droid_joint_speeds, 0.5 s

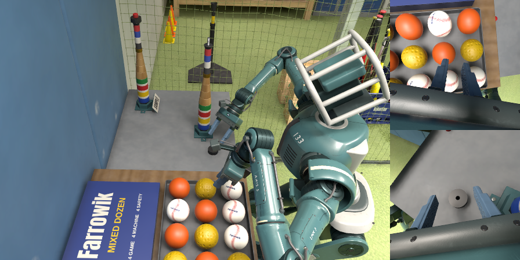R joints 108 74 -125 133 -107 30 12, 405 -170 83, 43 56 -71, 79 -61 0, 65. L joints 110 69 -65 132 104 -103 58, 345 249 294, 42 -6 -91, -13 -99 0, 24. Torso joints 200. Base. Camera 305 870 1030, 14 -74 -66, -98 -21 2

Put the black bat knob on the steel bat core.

[-0.15, -0.04, 0.05, -0.04, -0.14, -0.05, 0.08, 0.41, 0.00, 0.00, 0.00, 0.00, 0.00, 0.00, 0.00, 0.78, 0.000, 0.000, 0.000, 0.000]
